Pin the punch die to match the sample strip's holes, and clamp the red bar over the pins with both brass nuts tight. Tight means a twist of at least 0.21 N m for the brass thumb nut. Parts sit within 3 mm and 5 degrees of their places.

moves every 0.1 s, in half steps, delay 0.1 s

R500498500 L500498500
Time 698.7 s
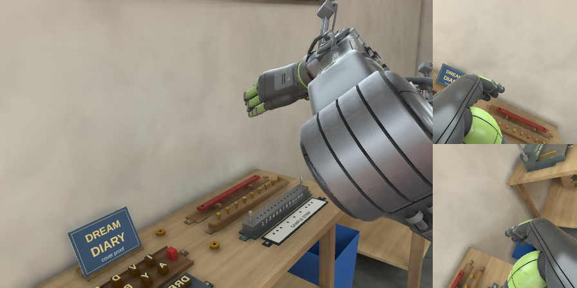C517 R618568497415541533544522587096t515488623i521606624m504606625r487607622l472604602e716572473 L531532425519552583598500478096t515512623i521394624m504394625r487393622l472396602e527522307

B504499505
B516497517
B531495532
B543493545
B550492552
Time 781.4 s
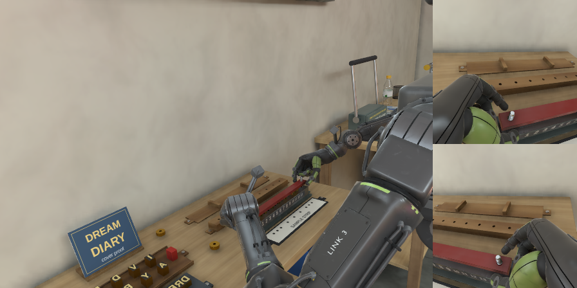C517 R564618514449569448427499569019t515523624i515571626m507543572r490541563l478540557e679566513 L514621458550569552572500431020t515477624i515429626m507456572r490459563l478460557e519598341

R511444510 L488444484
R519444518r500500502l500500501 L482446478r500500502l501500501
R522454521r500500502 L479454474
R516472513r500499501 L485474483l500500501
Rr500499501l501499501 L496490493
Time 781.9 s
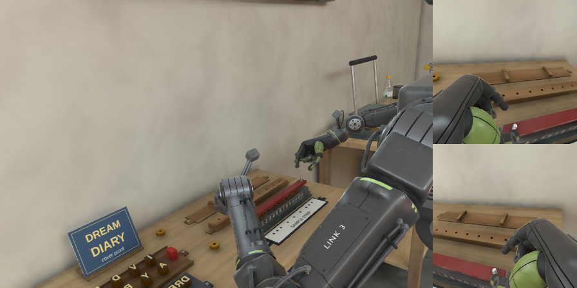C517 R568606517449569448427499569020t515523624i515571626m506543574r490541565l478540559e684560512 L510608454550569552572500431020t515477624i515429626m507456574r490459566l479460559e515592338

L500498498
hold
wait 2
Rt500499500i500501500m500500501
Rt500492502i501510502m500501510
Rt500480502i503521501m499514535
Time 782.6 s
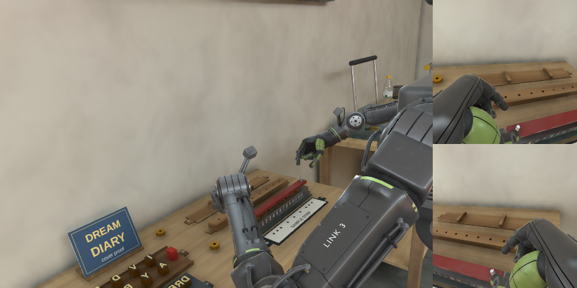C517 R569605518450569448427499569020t515523624i515571626m506543574r490540566l479539560e684559512 L510607454550569552572500431020t515477624i515429626m507456574r490459566l478461559e514592337

R500498500t500471500i505525500m498537548
Rt500473498i505521498m499558540
Ri506515497m502550518
Rm502528502
Rm502511499
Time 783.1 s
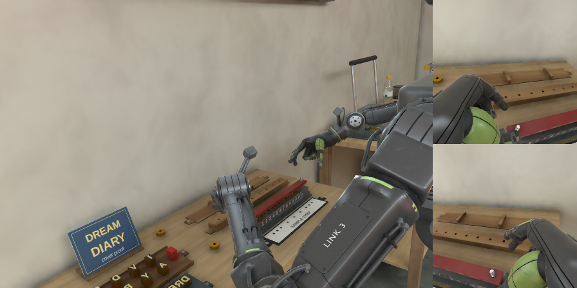C517 R569605518450569448427499569093t515490624i521602626m505595627r490540566l479539560e684559512 L510607454550569552572500431020t515477624i515429626m507456574r490459566l478461559e514592337

hold
R501498498m500503500 Lt500501500i500499500m500500501
Lt500508502i501490502m499499510
Lt500521502i503479501m498486535
Lt500528500i506471499m497458548
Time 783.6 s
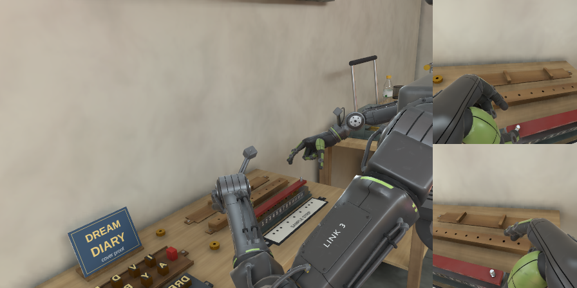C517 R569605518450569448427499569096t515488623i524606624m506606625r490540566l479539560e684559512 L510607454550569552572500431022t515479625i515426626m506457576r490459566l478461559e514592337

Lt500527497i504477497m498443539
Li506485497m502451518
Lm503475502
Lm502489499
hold
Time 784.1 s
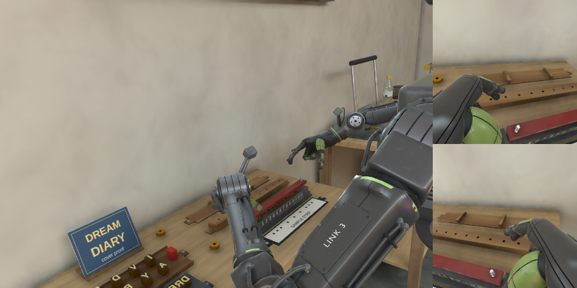C517 R569605518450569448427499569096t515488623i524606624m506606625r490540566l479539560e684559512 L510607454550569552572500431096t515511623i522396625m505400626r490459566l478461559e514592337

R502496501502494500500t500514501i500487501m500490500 L499498496499502502500t500487501i500510501m500509500
R508496506508482500500t500516501i500484501m500488500 L494498493496506507500t500484501i500512501m500512500
R514494513515472502500t500514501i500486501m500488500 L488498493493508512500t500485501i500513501m500512500
R517490518519468501500t500512500i500488500m500488500 L483500490491508515500t500488500i500511500m500512500
R520488522519466503500t500513500i500488500m500488500 L481500488491510515500t500487500i500512500m500512500
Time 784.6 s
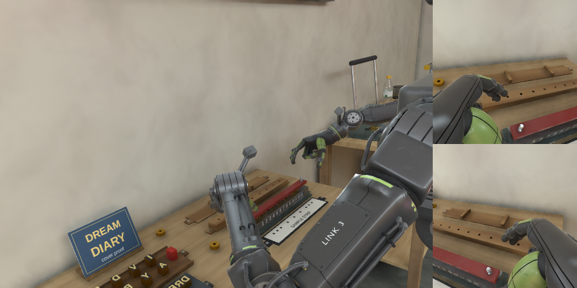C517 R570604520455572447420495560075t515503624i524591625m506595625r490540566l479539560e684560512 L508607453548573548570501428076t515497624i523406625m506406625r490459566l478461559e513590338

R522488521519466503500t500513500i500489500m500488500 L478500487491510515500t500494500i500510500m500512500
R524490521519466501500t500510500i500494500m500488500 L478500487491510515500t500496500i500509500m500506500
R522490521519468501500t500502500i500495500m500493500 L480500486491510513500t500497500i500505500m500505500
R522488521519468501500t500502500i500496500m500495500 L480498486491510515500t500497500i500504500m500504500
R522488523519466501500t500500499i500498500m500499500 L478500487491508515500t500497500
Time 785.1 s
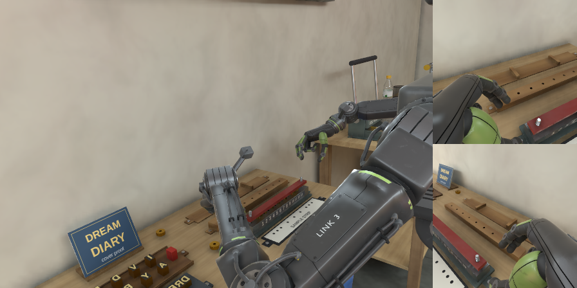C517 R576602526470581449406485531045t515518625i524577626m506578625r490540566l479539560e681562513 L502608449542583537562503422052t515487625i523421626m506419625r490459566l478461559e509586338

R522488523519466501500t500507499i499496499m500497499r500500498l500500499 L478500487491508515500t500497500i500503500r500500499
R522490521519468501500t500501500i500499500m500499500r499500500l500501500 L480500486491510513500t500499500i501500500r500501500
R522490521519468501500t500507499i500496499m500496499r500500499l500500499e480496509 L480500486491510515500
R523490519519468501500t500498500i500501500m500499500r500500501l500500501 L480502486491510515500i500499500
R523488519519468501500 L480502486491510515500
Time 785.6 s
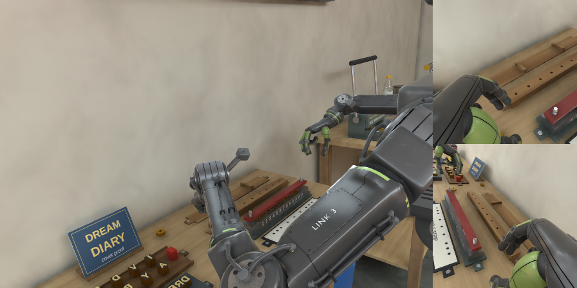C517 R583600533483589457402480498038t515521624i524573625m506575625r490540566l479539559e676563515 L496609446533590527555505416046t515484625i524423626m506423625r490460566l478461559e507582339

R522488521519468501500m500501501 L482504486491508515500
R522488521519466501500t500498501 L483508488491508515500
R523490519519466501500 L485512489491510513500
R523490519517468502500 L488516493491510513500
R524490521519468501500 L493520496491510515500
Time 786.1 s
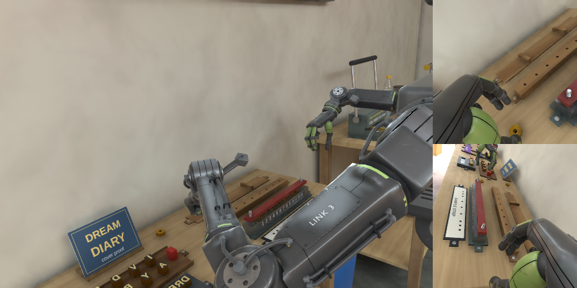C517 R589598540492595471408482465040t515519624i523574625m506575626r490540566l479539560e670562517 L491612443523596516546504411046t515484625i524423626m506423625r490460566l478461559e506580339

R523488519519468501500 L497522497491510515500
R523488519519468501500 L501522498491510515500
R521490519519468501500 L504522499493510514500
R520492516519468501500 L504520499493510514500
R517492512519468501500 L504518499491508515500
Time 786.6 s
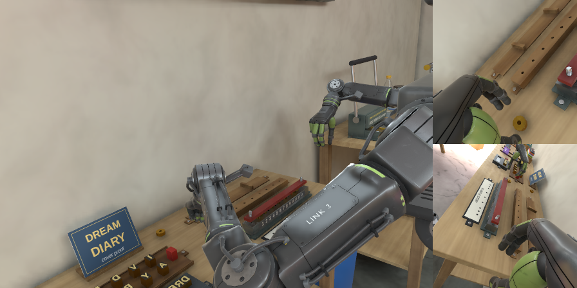C517 R595596546497599485421488439040t515519625i523574625m506575626r490540566l479539560e665560519 L489617442512599507538502408046t515484625i524423626m506423625r490460566l478461559e505581341

R515492509518468499500 L502512500491508515500
R509494504515472500500 L502508500493508512500
R504496501508484500500
hold
hold
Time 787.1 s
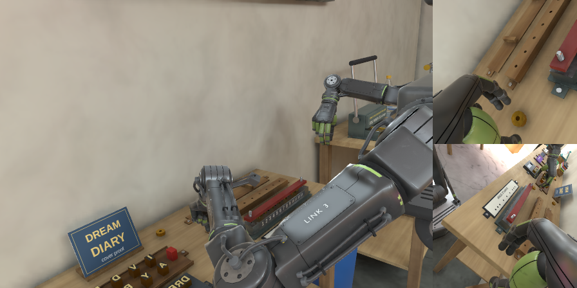C517 R598595550498600501442499419040t515519625i523574625m506575626r490540566l479539560e662559520 L489622442501600500531500405046t515484625i524423626m506423625r490460566l478461559e505582344

hold
L500514506
L497530513
L497540511
L497538503
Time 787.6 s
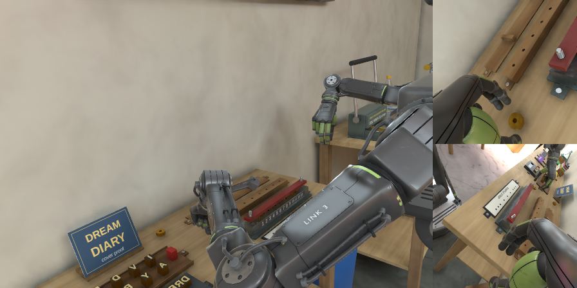C517 R598595550498600501441500419040t515519625i523574625m506575626r490540566l479539560e662559520 L489626444501600500531500405046t515484625i524423626m506423625r490460566l478461559e506584345

L500530500500500500500
L501518498
L501508498
hold
hold
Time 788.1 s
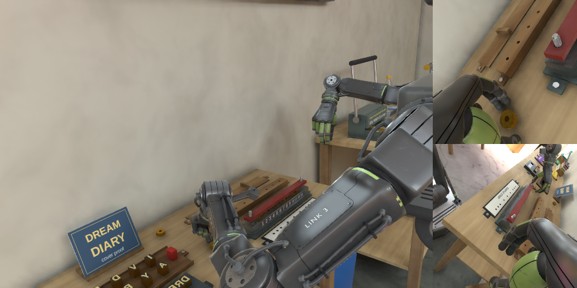C517 R598595550498600501441500419040t515519625i523574625m506575626r490540566l479539560e662559520 L489632444501600500531500405046t515484625i524423626m506423625r490460566l478461559e507586346

hold
Lt500488500i500512500m500512500
hold
Lt500488500i500513500m500512500
Lt500495500
Lt500496500i500505500m500505500
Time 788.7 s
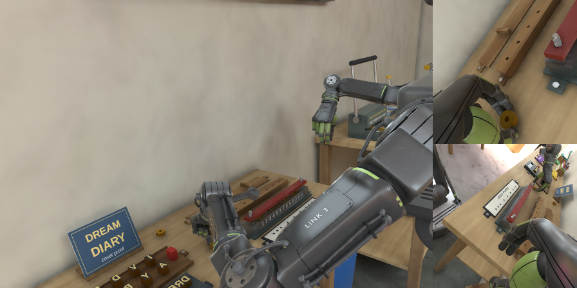C517 R598595550498600501441500419040t515519625i523574625m506575626r490540566l479539560e662559520 L489632444501600500531500405023t515473625i524435626m506435626r490460566l478461559e507586346

Lt500495499i500503499m500503499r500499499
L500498498t501488496i499505498m500505497r500500497l501500498
Lt501482494i499507497m500507496
L500490498r500500497l501500497
L501474498t501483495i499509498m500509497r500500497
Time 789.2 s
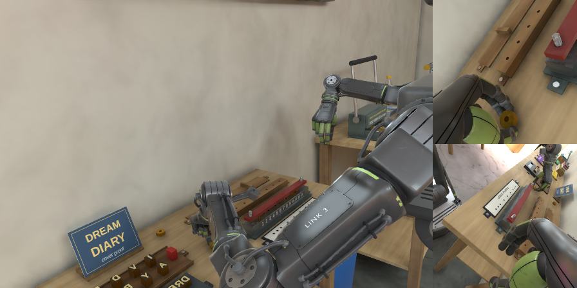C517 R598595550498600501441500419040t515519625i523574625m506575626r490540566l479539560e662559520 L489632444501600500531499405019t515471624i524437625m506436625r490460564l479461558e507586346

L501452498500502500500l500500498e486476501
L502428500500504500500r500500497l500500498
L510416508500506500500i498509497m499510496r500500497l500500498
L531416525500508500500
L554436544500508500500r500499497l500499498
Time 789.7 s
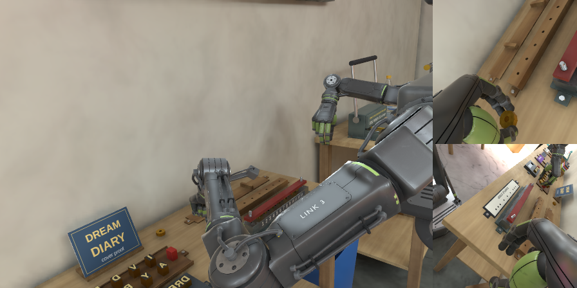C517 R598595549498600501441500419040t515519625i523574625m506575626r490540566l479539560e662559520 L490616446501600500527500404019t515471624i524438626m506436625r491460560l479460554e504581347

L573468562500508500500
L584492572500508500500
L586498573500508500500m500509497r499499499l500499498
L586498571500506500500
L584498572502506500500
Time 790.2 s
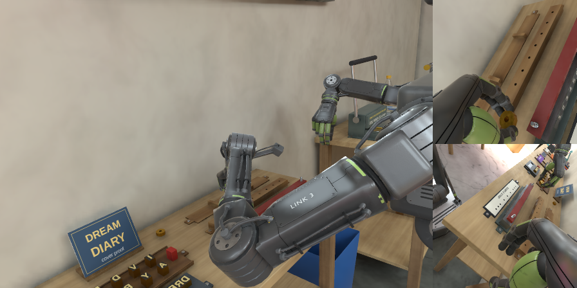C517 R598595550498600501441500419040t515519625i523574625m506575626r490540566l479539560e662559520 L511610464500600499520499402019t515471624i524438626m506436625r490459557l478459552e503584365

L584500572502508500500r500499499
L584498572500508500500
L584498572500508500500
L584498572502508500500
L586498571502506500500e540494585
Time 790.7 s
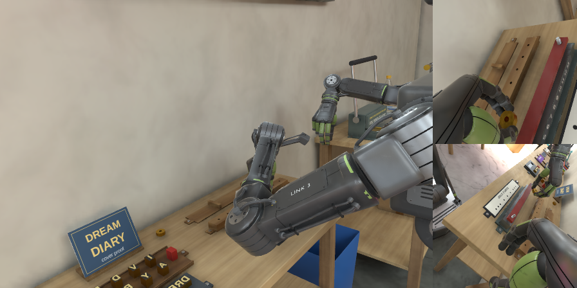C517 R599595550498600501441500419040t515519625i523574625m506575626r490540566l479539560e662559520 L533610484501600499513499401019t515471624i524438626m506436625r490458556l478459551e510587390

L586498571500506500500
L584496572500508500500
L584498570502508500500
L576498563502506501500e548478568
L565498554502506501500e531460558
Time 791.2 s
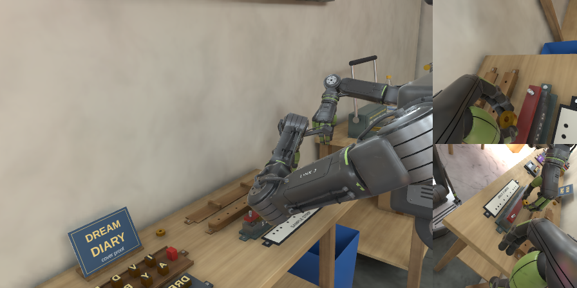C517 R599595550498600501441500419040t515519625i523574625m506575626r490540566l479539560e662559520 L556610504501600499507499400019t515471624i524438626m506436625r490458556l478459551e524585412

L547500540502508500500e517458543
L529506524502508500500e510474524
L513508509e505488511
L504502501502502500500
hold
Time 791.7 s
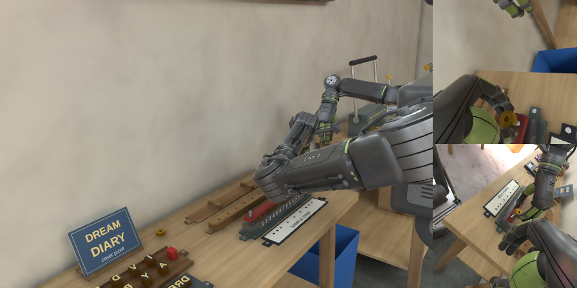C517 R598595550498600501441500419040t515519625i523574625m506575626r490540566l479539560e662559520 L566612512500600500501500400019t515471624i524438626m506436625r490458556l478459551e528577421

hold
hold
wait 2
L499496494
hold
L499498496
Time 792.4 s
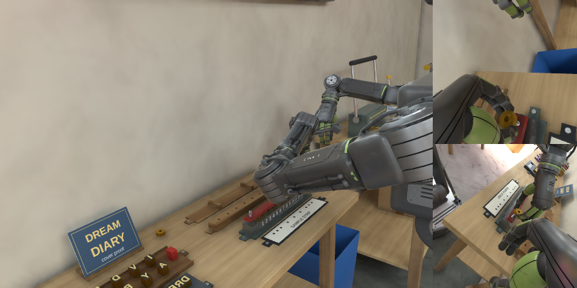C517 R598595550498600501441500419040t515519625i523574625m506575626r490540566l479539560e662559520 L566612512500600500501500400019t515471624i524438626m506436625r490458556l478459551e528577421

L500498498
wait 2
L501500498
L501506498e499492502
L499512496e495490503
L497514497e494492501
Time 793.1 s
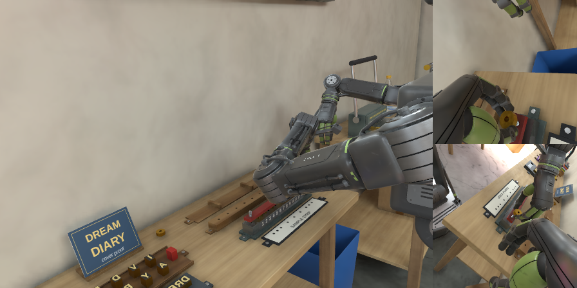C517 R598595550498600501441500419040t515519625i523574625m506575626r490540566l479539560e662559520 L566613512500600500501500400019t515471624i524438626m506436625r490458556l478459551e528577421

hold
R499496496
hold
hold
L500504498
L500508498t501487497i499506498m500507497r500499500e499492502
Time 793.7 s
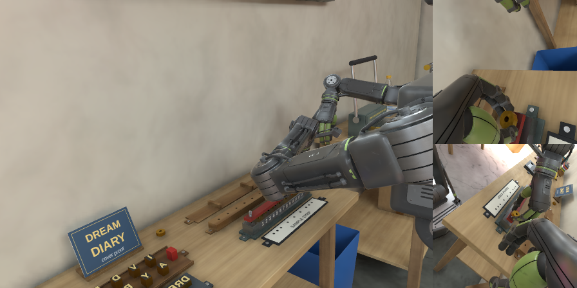C517 R598595550498600501441500419040t515519625i523574625m506575626r490540566l479539560e662559520 L566615512500600500501500400019t515471624i524438626m506436626r490458556l478459551e527576421

Lt500496499i500502499m500502499
L499498496t500501500i500499500m500499500r500501500
Lt500503500i500497500m500496500r500501500
Lt500505500i500495500m500495500
Lt499510500i500487500m500489500r500500503l500500503
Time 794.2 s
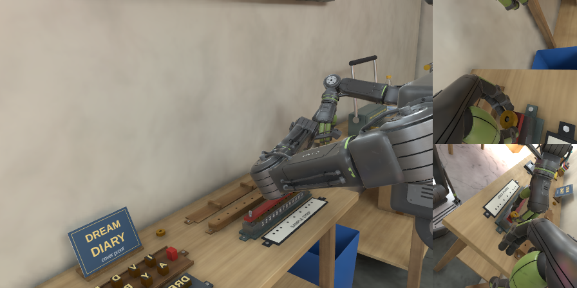C517 R598595550498600501441500419040t515519625i523574625m506575626r490540566l479539560e662559520 L566616512500600500501500400023t516473624i524436626m506434626r490458556l478459551e526575421

Lt499507500i500489500m500492500r500501504l500501503
L501498498i500494500m500495500r500501508l501502506
Ll500501504
Ll500500503
L499494496t500502500i500498500m500498500r500500502l500500502
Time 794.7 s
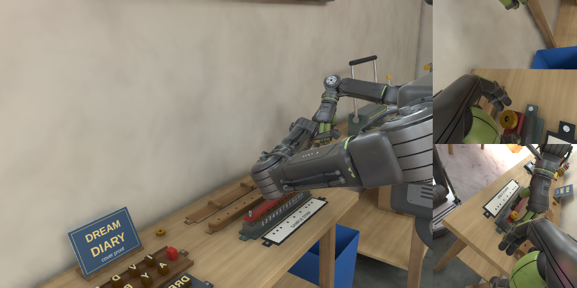C517 R598595550498600501441500419040t515519625i523574625m506575626r490540566l479539560e662559520 L566617512500600500501500400041t515481624i524425626m506425625r490460563l479460556e526575421

L495478495t500502500r500500502e491478504
L483462490m500498500e478462501
L453464479500496500500l500500501e463468483
L421480466500490498500e451484463
L403490458500488498500
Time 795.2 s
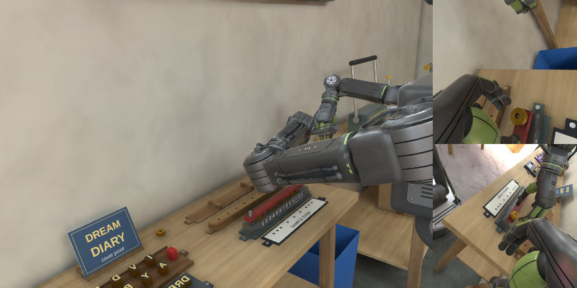C517 R598595550498600501441499419040t515519625i523574625m506575626r490540566l479539560e662559520 L561611510500600500502500400045t515483624i524423626m507423626r490460566l478460558e521570419

L398496454500488500500
L398498454500490500500l501501501
L400498455500490500500e465510441
L398496455500488500500e467504442
L398498454498488500500
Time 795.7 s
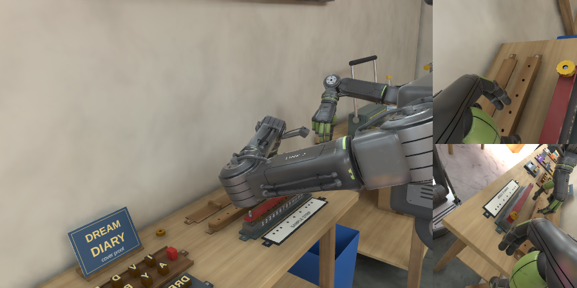C517 R598595550498600501441500419040t515519625i523574625m506575626r490540566l479539560e662559520 L534610499501600500513500401045t515483624i524423626m507423626r490460566l479461560e508570403

L396498454500490500500
L396498456500490500500
L396498454500488500500
L398496454500488500500
L398498454500490500500
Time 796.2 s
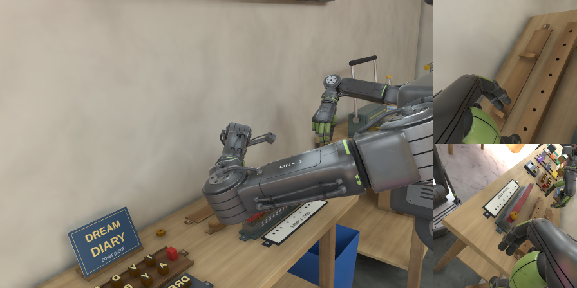C517 R598595550498600501441500419040t515519625i523574625m506575626r490540566l479539560e662559520 L506610488501600500523500403045t515483624i524423626m507423626r490460566l479461560e500569388

L398496455500490500500
L396498454500488500500e488486470
L396496454500488502500e489484474
L398496454500488502500e491486482
L398496455500488500500
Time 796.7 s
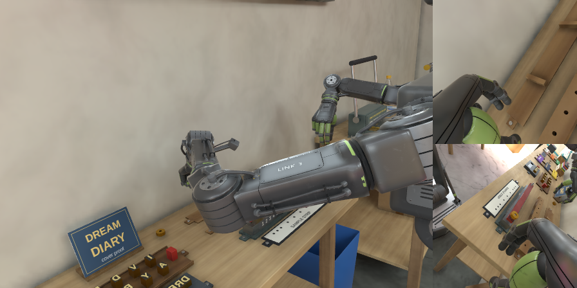C517 R598595550498600501441500419040t515519625i523574625m506575626r490540566l479539560e662559520 L478610476501600500533499406045t515483624i524423626m507423626r490460566l479461560e497566378

L398498455500490500500
L402504456500490500500
L423526466500488502500
L451548477500488502500
L479552489500490500500
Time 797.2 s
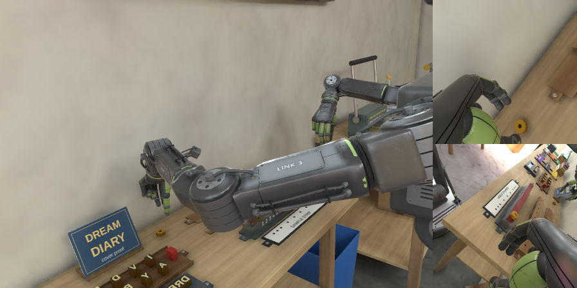C517 R598595550498600501441500419040t515519625i523574625m506575626r490540566l479539560e662559520 L453611466502600500541499409045t515483624i524423626m507423626r490460566l479461560e496565376

L495542495500490500500
L501522498
hold
hold
hold
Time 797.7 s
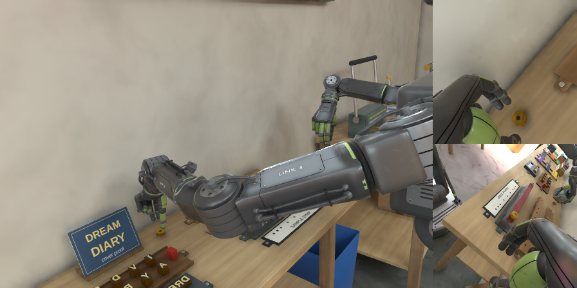C517 R598595550498600501441500419040t515519625i523574625m506575626r490540566l479539560e663559520 L449622464502600500548499412045t515483624i524423626m507423626r490460566l479461560e498569377

L497512505
L495528512
L499538511
L499538504500498502500
L500530500
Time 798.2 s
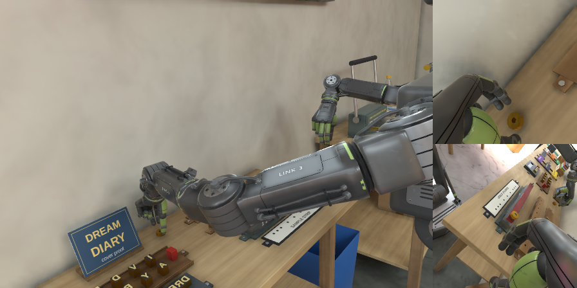C517 R598595550498600501441500419040t515519625i523574625m506575626r490540566l479539560e662559520 L448628467502600500548499412045t515483624i524423626m507423626r490460566l479461560e499570382

L501520498
hold
L501500498
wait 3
Lt500494500i500506500m500506500
Lt500488500i500512500m500512500
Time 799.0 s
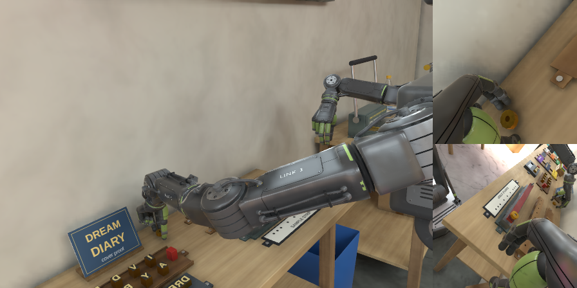C517 R598595550498600501441500419040t515519625i523574625m506575626r490540566l479539560e662559520 L448632467501600500549499413045t515483624i524423626m507423626r490460566l479461560e500573383

Lt500488500i500513500m500513500
Lt500489500i500506500m500508500
Lt500496500i500506500m500506500
Lt501498499i499503499m500502499
Lt501492497i499507498m499505497r500500498l500499498
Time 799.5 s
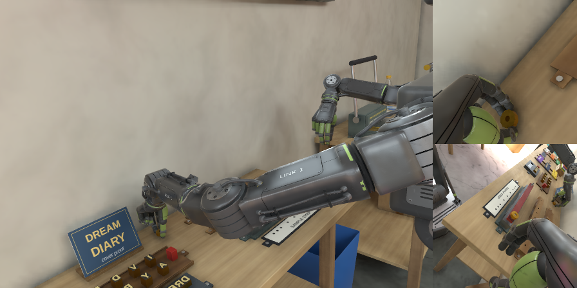C517 R598595550498600501441500419040t515519625i523574625m506575626r490540566l479539560e662559520 L448632467501600500549499413022t515472625i524434626m507435626r490460566l479461560e500572383

Lt502484495i498508497m499507496r500500497l500500497
R499498496 L501496498t502482494l501500497
R490500486 L501484498t502483495i499509498m500507498r500500497l501500497
R481502474 L501466498500502500500r500500497
R470502464 L501444498i499510497l500500498
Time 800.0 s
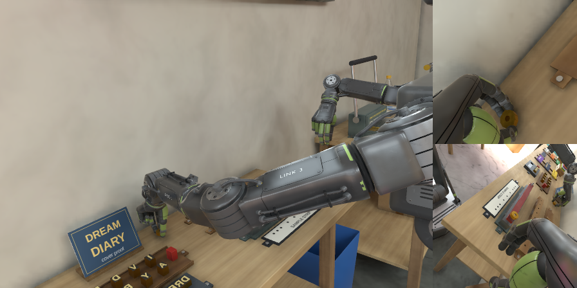C517 R598595549498600501441500419040t515519625i523574625m506575626r490540566l479539560e662559520 L448632467501600500549499413019t515471624i523436625m506437624r490460564l479461557e500572383

R465504457e494504501 L503428497500504500500r500500497l500500498e486466493
R462506456e492504500 L517418496500506500500e484464479
R462504456e490506500 L537420493500506500500t501484495r500500497l500499498e486470468
R462506454 L567446489500506500500
R462506456 L590476488500506498500
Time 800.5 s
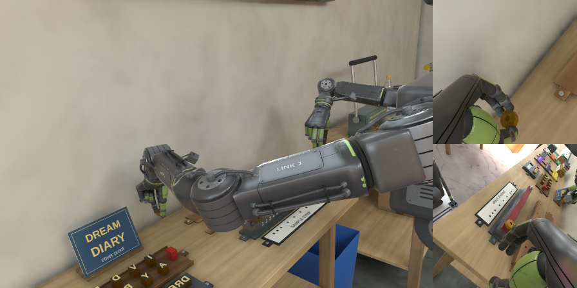C517 R588597538498600501441500419040t515519625i523574625m506575626r490540566l479539560e661560520 L452613466500600500545500411019t515471624i524436625m506437625r491460559l479461553e496565377

R460506456 L600494487500506498500r499499498l500499499
R460504456 L600498489500506498500
R460506456 L602500489500506498500
R462506456 L602500489500506498500r500499499l500499499
R462506456 L602500489500506500500
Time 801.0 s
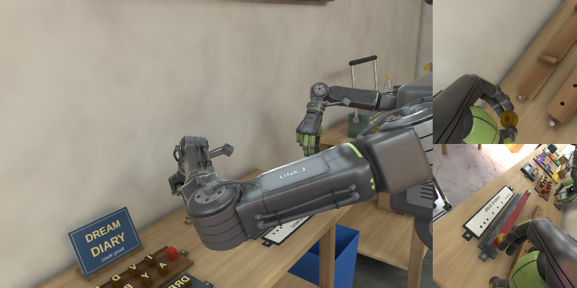C517 R577599527499600501441500419040t515519625i523574625m506575626r490540566l479539560e657563520 L477610463500600499541499409019t514471624i524436625m506437625r490459557l478459552e496566365

R462506456 L602500487500508500500e501504487
R462508456 L602498487500508498500r500498499
R463510458 L598498488500506498500
R470516464e479506499 L586502491500506498500
R479520474 L570502493500506500500
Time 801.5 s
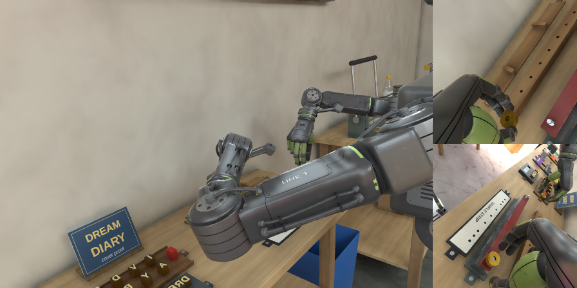C517 R567602515499600500442500419040t515519625i523574625m506575626r490540566l479539560e650567520 L504610460500600500535499406019t514471624i524436625m506437625r490457556l478458551e496569362

R488520486 L548504494500506500500
R496518493 L528508495500506500500
R501510498 L512506497
R501502498
hold
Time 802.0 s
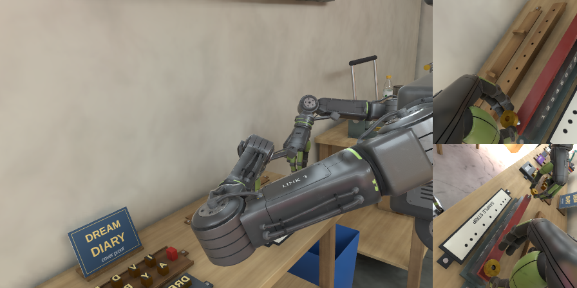C517 R563607512499600500441499419040t515519625i523574625m506575626r490540566l479539560e648568519 L515612459500600500531500405019t514471624i524436625m506437625r490457556l478458551e497571363

hold
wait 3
L500498500
hold
Lt503484496i498510497
hold
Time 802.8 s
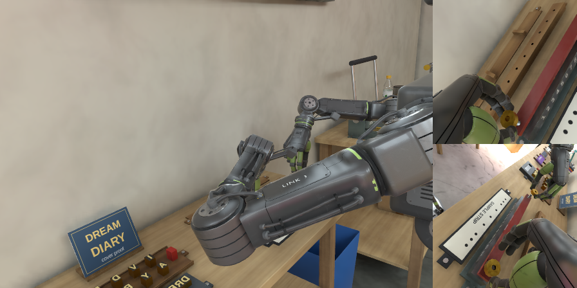C517 R564607512498600500441499419040t515519625i523574625m506575626r490540566l479539560e648568519 L515612459500600500531499405019t514471624i524436625m506437625r490457556l478458551e497571363

hold
R502514500 L501502498
R500532500t500504500i500497501m500496500 L501506498
R500534500t500506499i500499500m500497499r500500499l500500499 L501510498
R500524498t500503500i500497500m500497500 L500512498
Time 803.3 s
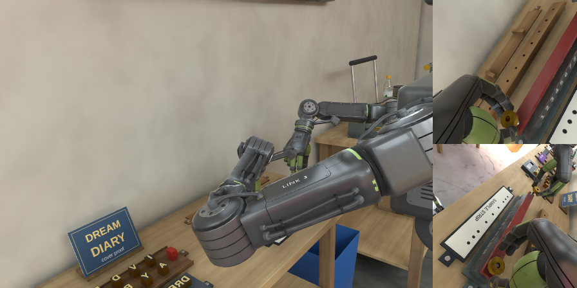C517 R563612512499600500441499419037t515521625i523573626m506573626r490540566l479539560e648570519 L515613459500600500531499405019t515471624i524436625m506437625r490457556l478458551e497572363

R501512498t500506499i500497499m500497499 L501510498
Rt500499500i500501500m500501500
Rt500499500i500499500m501500500r500500501l500500501 L501498498
Rm500501500
Rt500504500i500495500m500495500
Ri500491500m500490500 L500502500
